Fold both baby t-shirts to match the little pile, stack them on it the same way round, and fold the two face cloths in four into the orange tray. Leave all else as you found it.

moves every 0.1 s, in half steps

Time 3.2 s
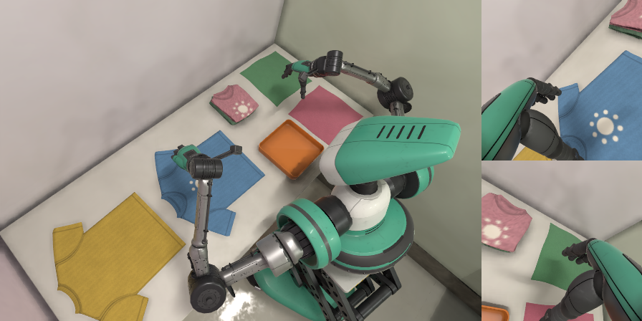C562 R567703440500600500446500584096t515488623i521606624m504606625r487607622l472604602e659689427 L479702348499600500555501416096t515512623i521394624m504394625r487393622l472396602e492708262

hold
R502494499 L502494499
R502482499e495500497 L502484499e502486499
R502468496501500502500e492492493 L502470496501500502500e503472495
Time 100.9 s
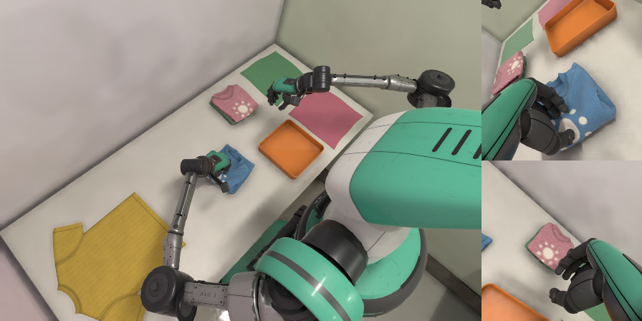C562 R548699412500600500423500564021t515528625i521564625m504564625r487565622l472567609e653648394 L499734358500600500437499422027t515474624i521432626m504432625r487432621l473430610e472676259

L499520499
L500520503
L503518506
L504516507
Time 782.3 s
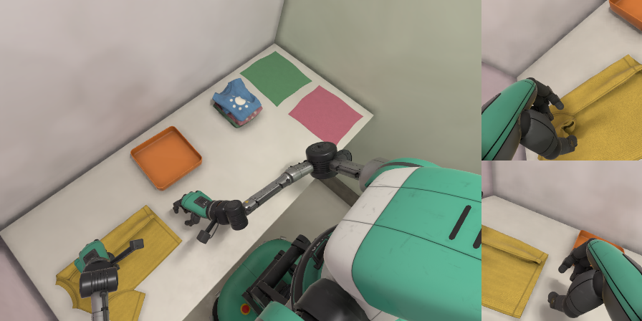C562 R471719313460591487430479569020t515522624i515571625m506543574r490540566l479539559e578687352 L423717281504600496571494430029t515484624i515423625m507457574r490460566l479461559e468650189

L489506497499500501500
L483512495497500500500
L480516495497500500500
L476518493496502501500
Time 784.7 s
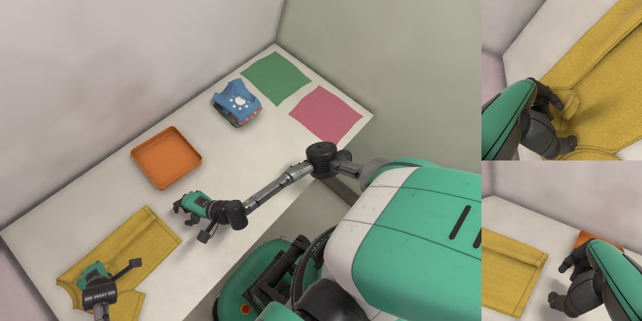C562 R471719313460591487430479569020t515522624i515571625m506543574r490540566l479539559e578687352 L418740268503598482570485431029t515484624i515422625m507457574r490460566l479461559e469655191

L524502476
L520498477
L518498479
L515498484
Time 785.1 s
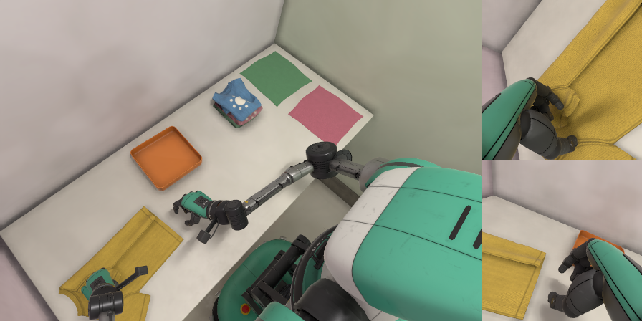C562 R471719313460591487430479569020t515522624i515571625m506543574r490540566l479539559e578687352 L422740264503598482570485431029t515484624i515422625m507457574r490460566l479461559e470652187

L511498489
L506500494
L503500497
hold
hold
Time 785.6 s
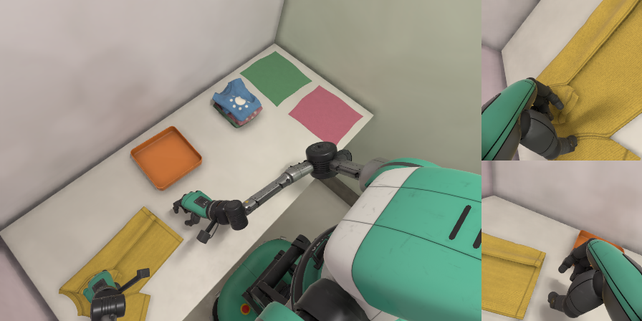C562 R471719313460591487430479569020t515522624i515571625m506543574r490540566l479539559e578687352 L423740263503598482570485431029t515484624i515422625m507457574r490460566l479461559e471651185

R494502500t500501500i500499500 L500494500
R486506500499500499500t500503500i500497500 L497490500501500501500
R476510502499500496500t500501500i500499500 L496484501504500501500
R469512500497500494500t500503500i500496500 L496482501504500501500
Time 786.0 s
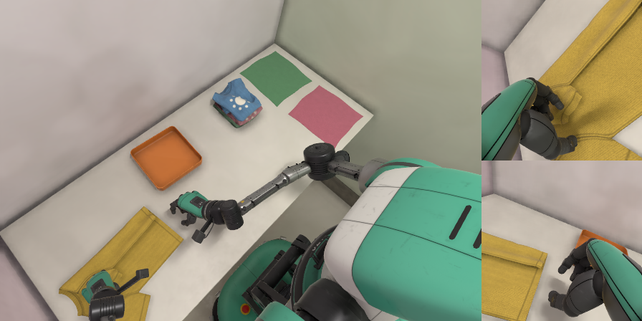C562 R467721313462591486430481569018t515524624i515570625m506543574r490540566l479539559e576687351 L423738263503599483571486430029t515484624i515422625m507457574r490460566l479461559e471650185

R465514499497500494500t500500501i499500500 L496482501504500501500
R463516500497502494500 L494482500504498501500
R463518500497502494500t500499500 L494484500506498503500
R462520499497500494500i500501500 L494488500
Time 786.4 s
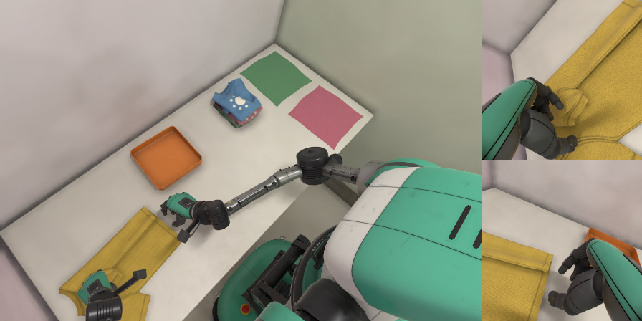C562 R460725312466593484429486569018t515524625i515570625m506543574r490540566l479539559e570686346 L421734263501599487571490431029t515484624i515422625m507457574r490460566l479461559e472648183

R462520499499502493500 L493494499504500504500
R460518498499504493500 L490496499507500504500
R460518495500504494500e457484472 L490500496509500506500
R460520495501504493500e453474474 L489502494509500506500
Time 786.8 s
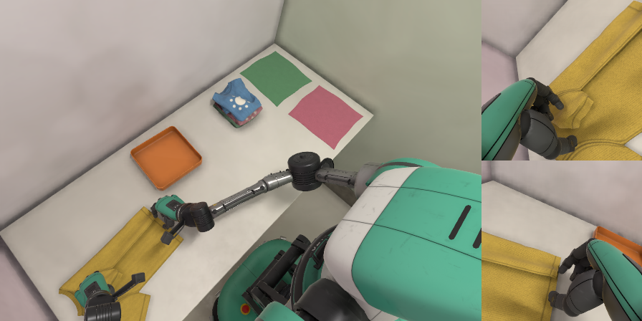C562 R452729311470594485430490571018t515524624i515570625m506543574r490540566l479539559e562684340 L419734262498600491572495430029t515484624i515422625m507457574r490460566l479461559e472647182

R460520498501506493500e449468472 L489504494507500507500
R462518496501508493500e450466468 L489504494509500506500
R465520496501508493500e454468467 L490506493510500507500
R470522496503506494500e461476462 L491506494510500507500
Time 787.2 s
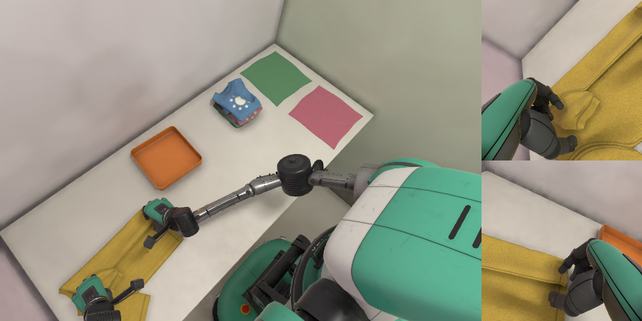C562 R444734310475596487433493574018t515524624i515570625m506543574r490540566l479539559e552678334 L417735262493600497572503430029t515484624i515422625m507457574r490460566l479461559e473646181

R480526497501504496500 L496514496506500506500
R487528499501504499500 L496518499504500504500
R493528499 L500522500
R496520499500502500500 L500520500
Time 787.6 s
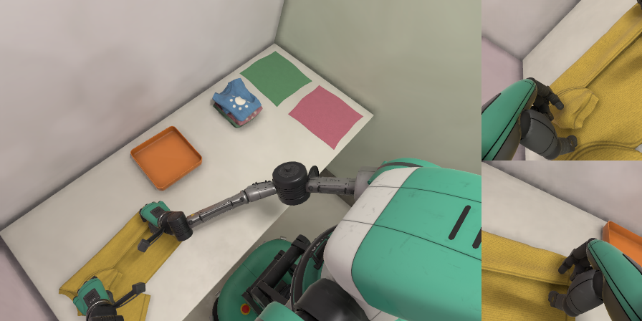C562 R441740310476596488435493575018t515524624i515570625m506543574r490540566l479539559e548676327 L416739261491600500571506430029t515484624i515422625m507457574r490460566l479461559e473647181

R499510499 L501514501
hold
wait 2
R500500500
R500502500 L500500500
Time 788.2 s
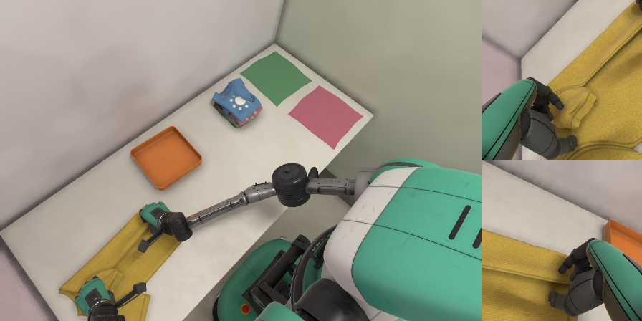C562 R441741310476596488435493576018t515524624i515570625m506543574r490540566l479539559e548677326 L416740261491600500571506430029t515484624i515422625m507457574r490460566l479461559e473648182

R499502499 L500502500
R499502499 L500502500
R499502499 L500502500
R500504500 L500502500
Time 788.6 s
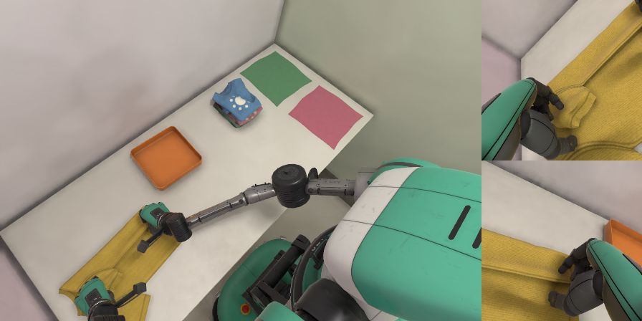C562 R441741309476596488435493576018t515524624i515570625m506543574r490540566l479539559e548677325 L416741261491600500571506430029t515484624i515422625m507457574r490460566l479461559e473649182

R500504500 L500502500
L500502500
R500502500 L500502500
R500502500 L500502500
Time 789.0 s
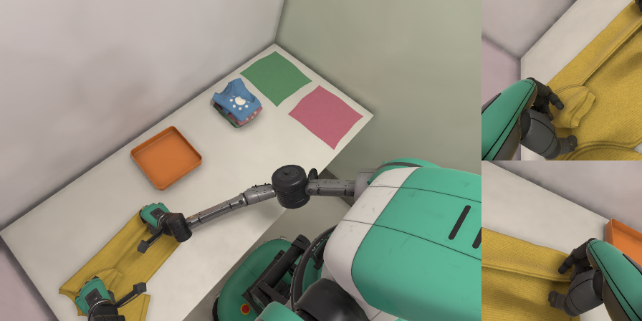C562 R441742310476596488435493576018t515524624i515570625m506543574r490540566l479539559e548677324 L416741261491600500571506430029t515484624i515422625m507457574r490460566l479461559e473649182

R500504500 L500502500
L501504499
R500504500
L500502500
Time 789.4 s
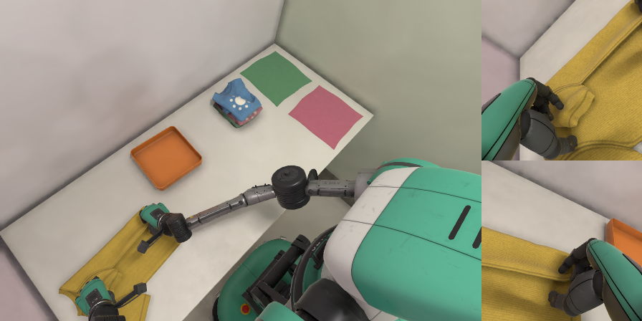C562 R441743309476596488435493576018t515524624i515570625m506543574r490540566l479539559e548677324 L416742261491600500571506430029t515484624i515422625m507457574r490460566l479461559e473649182

R499502499
R500502500
L500500500
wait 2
R500502500 L500502500
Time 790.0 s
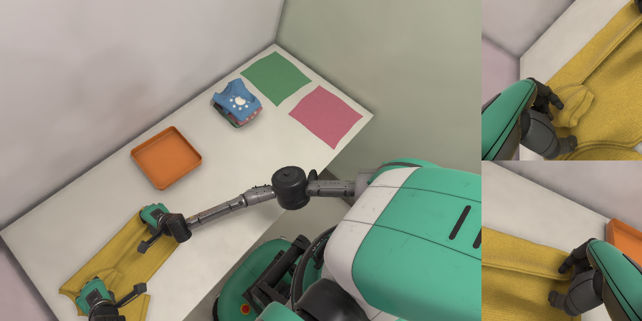C562 R441743309476596488435493576018t515524624i515570625m506543574r490540566l479539559e548677324 L416742261491600500571507430029t515484624i515422625m507457574r490460566l479461559e473650182

hold
R500504500t500499500 L500504500
L500504500
Rt500499501i500499500 L500506500
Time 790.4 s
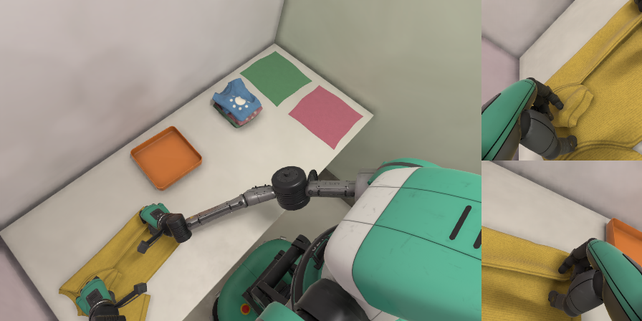C562 R441743309476596488435493576018t515524624i515570625m506543574r490540566l479539559e548677323 L416743261491600500571507430029t515484624i515423625m507457574r490460566l479461559e473650183

hold
L499504499
Rt500498500
R497506500 Lt501501500
hold
R500504500
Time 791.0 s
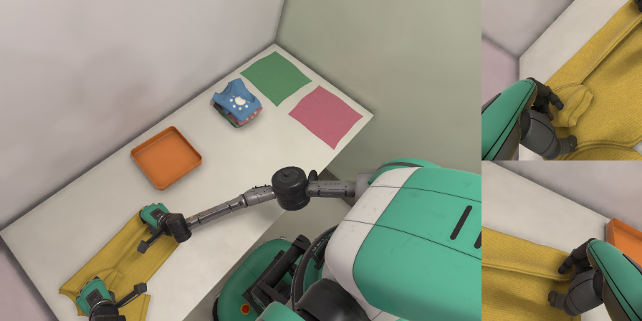C562 R441743309476596488435493576018t515524624i515569625m506543574r490540566l479539559e547677323 L416743261491600500571506430029t515484624i515423625m507457574r490460566l479461559e473650183

Ri500501500
Rt499498500
hold
Li500499501
R499504499t499498501 Lt500501501
Ri499500500 L500504500499500499500
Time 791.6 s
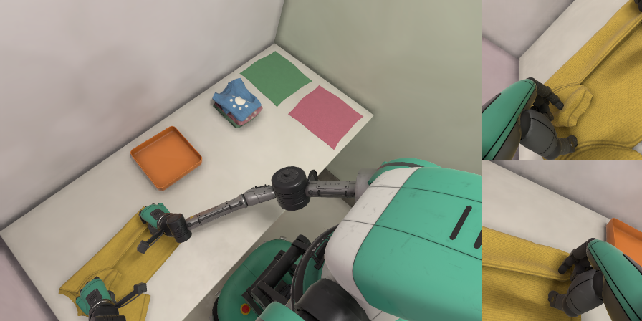C562 R441743309476596488435493576018t515524624i515570625m506543574r490540566l479539559e547677323 L416743261491600500571506430030t515484624i515422626m507457574r490460566l479461559e473650183

L499506501497500497500
L499506501497500497500
L500506500497500497500i500500499
Rt499498500
